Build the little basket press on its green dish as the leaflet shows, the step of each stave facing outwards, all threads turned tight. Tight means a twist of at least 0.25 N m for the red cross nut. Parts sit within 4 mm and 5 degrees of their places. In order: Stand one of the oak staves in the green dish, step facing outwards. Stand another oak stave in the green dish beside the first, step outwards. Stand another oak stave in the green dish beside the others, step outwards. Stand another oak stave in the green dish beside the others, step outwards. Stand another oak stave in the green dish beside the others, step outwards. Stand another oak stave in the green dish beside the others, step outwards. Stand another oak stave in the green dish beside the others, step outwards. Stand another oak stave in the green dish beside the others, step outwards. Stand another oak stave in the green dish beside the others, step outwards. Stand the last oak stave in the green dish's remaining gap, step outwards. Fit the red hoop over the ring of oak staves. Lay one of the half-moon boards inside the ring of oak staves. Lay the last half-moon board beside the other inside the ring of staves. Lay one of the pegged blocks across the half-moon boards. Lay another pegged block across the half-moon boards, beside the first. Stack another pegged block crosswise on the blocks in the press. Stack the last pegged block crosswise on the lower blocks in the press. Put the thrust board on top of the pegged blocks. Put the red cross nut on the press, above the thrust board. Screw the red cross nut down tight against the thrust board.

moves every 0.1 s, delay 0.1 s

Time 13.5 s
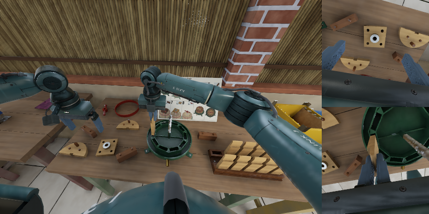C540 R493596341500600501599500490007e559549306 L427588319500600500400500509110e372534267

R501506500
R501506500
R500506500
R500505500
R500505500
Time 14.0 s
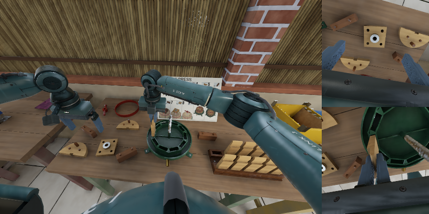C540 R494599341501600501599500490007e559551305 L427588319500600500400500509110e372534267

R500505500
R500505500
R500505500
R500505500
R500505500
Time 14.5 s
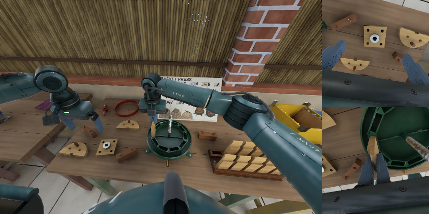C540 R494602341500600501599500490007e559552305 L427588319500600500400500509110e372534267

R500505500
R500506500
R500506500
R501505500
R501505500
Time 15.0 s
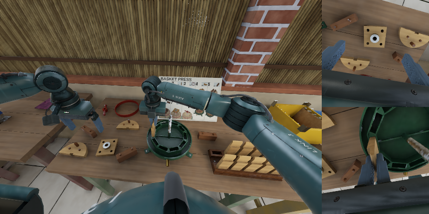C540 R494605341500600501599500490007e559554305 L427588319500600500400500509110e372534267

R501505500
R500503500
hold
hold
R501501500500500500515
hold
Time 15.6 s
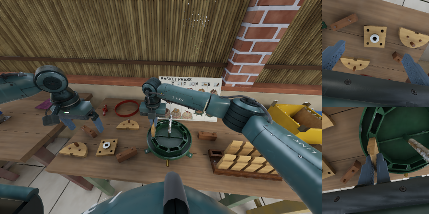C540 R494606341500600501599500490007e559555305 L427588319500600500400500509110e372534267

hold
hold
R499497500
R499492500
R500482500
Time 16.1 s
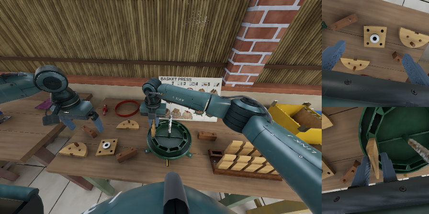C540 R494606341500600501599500490022e559554305 L427588319500600500400500509110e372534267

R501470499
R507462497500496500500
R516459493500491500500
R528463487500484500508
R541473481500477499500e544482495
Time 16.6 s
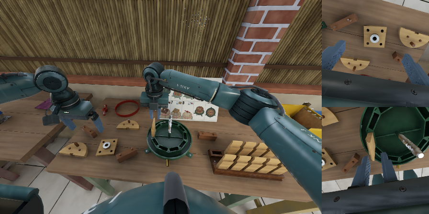C540 R499587339500600502600500499023e567545305 L427588319500600500400500509110e372534267

R551484476500472499500e555486489
R556493473499469500500
R558498473499467500500
R559501472500467499500
R559506472500467499500
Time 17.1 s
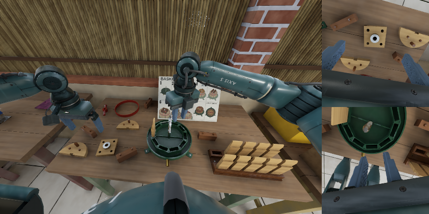C540 R527581325500600502585499553030e598542295 L426588319500600500400500509110e372534267

R559512472499467499500
R559522472499467499500
R559535472500467499500
R555541474500469499500
R549540476499472499500
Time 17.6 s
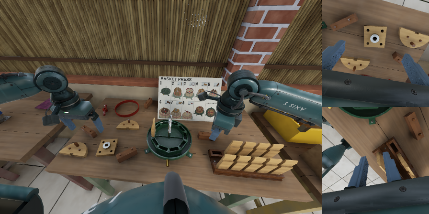C540 R559593309500600501539499592030e625549268 L426588319500600500400500509110e372534267

R538533482500478500500
R524522488500486500500
R513512494500492499500
R505504498
hold
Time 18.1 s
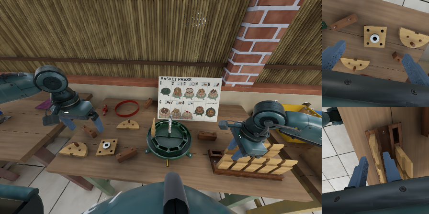C540 R574606302500600501510499600030e631550254 L427588319500600500400500509110e372534267

R500500500
hold
R500502500
R499504500
R499508500
R499514500
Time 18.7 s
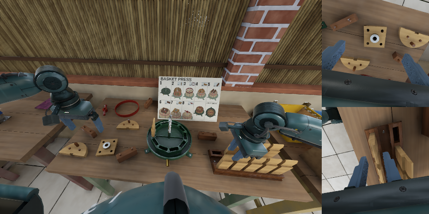C540 R574607302501600501510499600030e631551254 L427588319500600500400500509110e372534267

R500517500
R500518500
R500515500
R500511500
R500506500500500500470
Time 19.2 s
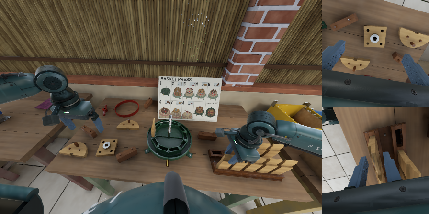C540 R574616302501600500510499600030e631554254 L427588319500600500400500509110e372534267

hold
hold
hold
hold
hold
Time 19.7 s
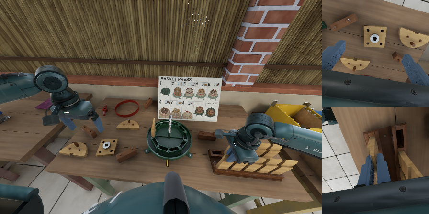C540 R574617302501600500510500600007e631554254 L427588319500600500400500509110e372534267

R500496501
R500491500
R500480502500501500500
R499467505500503500500
R494461514500509500500
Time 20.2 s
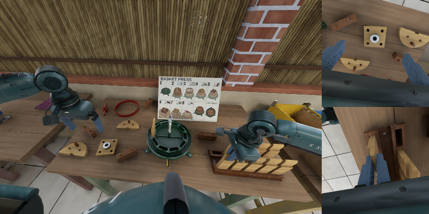C540 R574610302501600500511500599007e631552255 L427588319500600500400500509110e372534267

R487461526500518500500
R478469540500528500500
R469480550499537500500
R462491553500541500500
R458497550501543500500e459499548
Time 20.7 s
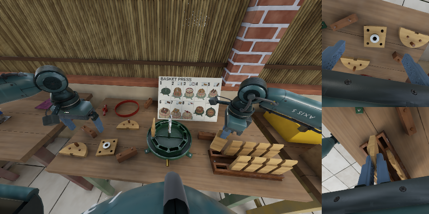C540 R563594322501600499557500582007e617551278 L427588319500600500400500509110e372534267

R454500545501545500500
R450501541501545501500
R447501535500544501500
R443501529500545500500
R440501523501544499500
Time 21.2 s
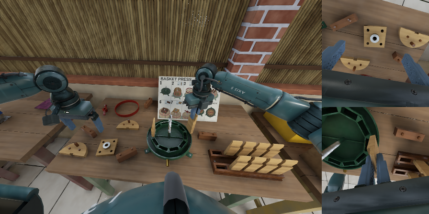C540 R536593345500600499599500512007e589550299 L427588319500600500400500509110e372534267

R437501519501544499500
R438504513501542500500
R444509507501536500500
R458511503500526500500
R474510502500516500500
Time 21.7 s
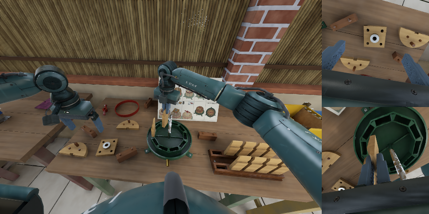C540 R504595352502600500581499442007e559550306 L427588319500600500400500509110e372534267

R488506501501508501500
R496502500
hold
R500500500
hold
R500500500
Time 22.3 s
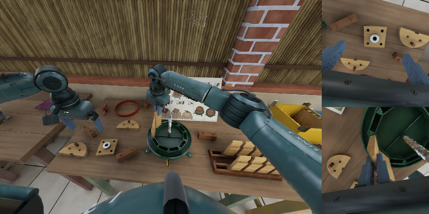C540 R499598353501600501575500433007e556551305 L427588319500600500400500509110e372534267

R499500500
R498501500500501500500
R499503500
R500505500
R500505500
R500505500
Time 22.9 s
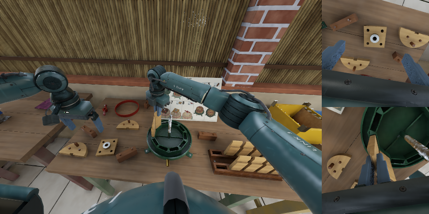C540 R498599353501600501574500433007e556552305 L427588319500600500400500509110e372534267

R500506499
R500506499
R500505500
R500505500
R500506499
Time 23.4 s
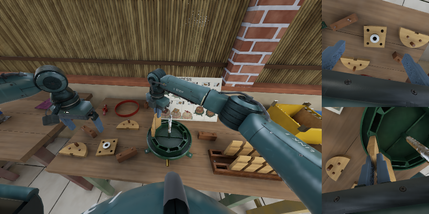C540 R498602353501600501574500433007e556553305 L427588319500600500400500509110e372534267

R500506499
R500505500
R500505500
R500505499
R500504499
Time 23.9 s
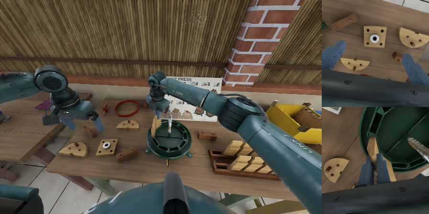C540 R498605353501600501574500433007e556555305 L427588319500600500400500509110e372534267

hold
hold
R501501500499500500515
hold
hold
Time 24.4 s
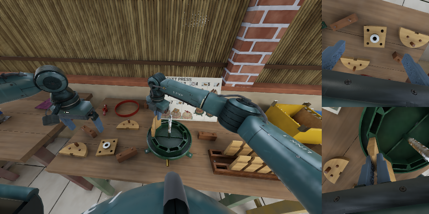C540 R499606353501600501574500433016e556555305 L427588319500600500400500509110e372534267

hold
R499498500
R499493500
R500486500
R502474499500499500500
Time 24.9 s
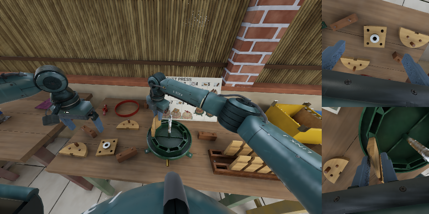C540 R498604353501600500574499433022e556553305 L427588319500600500400500509110e372534267

R505463499500497500500
R515458495500490500500
R528459490500481500508
R543470485501471500500
R555482481501462500500e561489490
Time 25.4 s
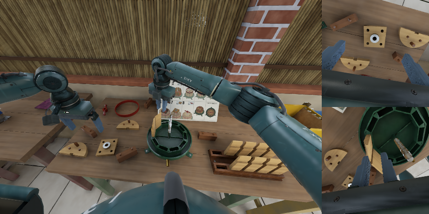C540 R508584349501600501587500450029e570545305 L427588319500600500400500509110e372534267

R562492478500458500500e564493484
R565498476499456500500e563501477
R564501476499455499500e560504471
R565502476500455499500
R565507476500455499500
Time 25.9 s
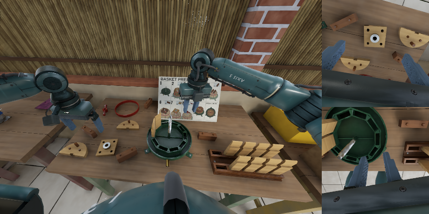C540 R541581337500600501596499529030e603544292 L426589319500600500400500509110e372534267

R565513476499455499500
R565526476499456499500
R564538477500456499500
R559543478500459499500
R551540481500465499500
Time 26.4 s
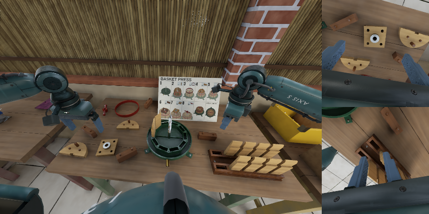C540 R576595323500600501543499590030e627549265 L426588319500600500400500509110e372534267

R536530487500474499500
R522519492500484500500
R510509497500493500500
hold
hold
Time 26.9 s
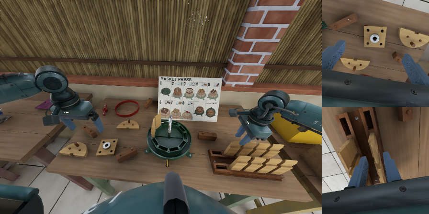C540 R591606318500600501510499599030e631551255 L426588319500600500400500509110e372534267

R499499500500500500500
R500500500
R500502500
R499506499
R499511499
R499516500
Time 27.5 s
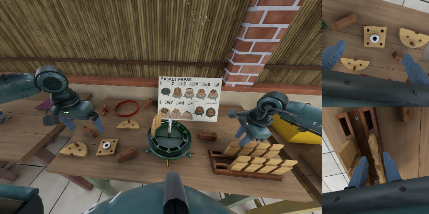C540 R590609318500600500510500599030e631551255 L427588319500600500400500509110e372534267

R500518500500499500500
R500518500
R500513500500500500500
R500507500500500500470
R500503500
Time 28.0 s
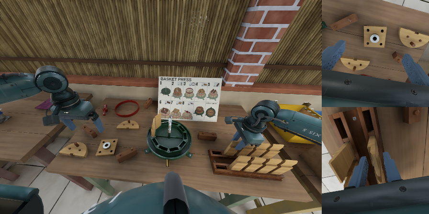C540 R590617318500600500510500600027e630554255 L427588319500600500400500509110e372534267

hold
hold
hold
hold
R500499500
R500494500
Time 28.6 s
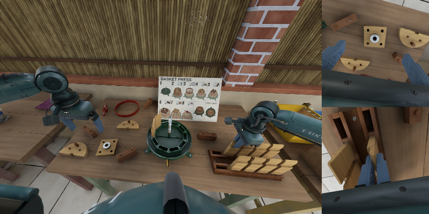C540 R590617318500600500509500600007e630554255 L427588319500600500400500509110e372534267

R500487500
R498474501500501500500
R493464501500502500500
R481460502500506500500
R467462504500510500500
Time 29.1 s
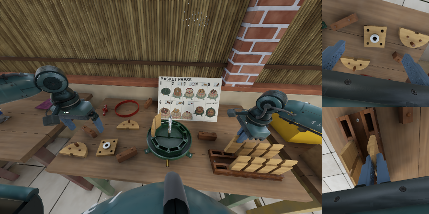C540 R586602318500600501514499599007e630550257 L426588319500600500400500509110e372534267

R451473505499513500500
R440485506499517500500
R435493507500519500500
R434498507500519501500
R434500507500519501500e458501544
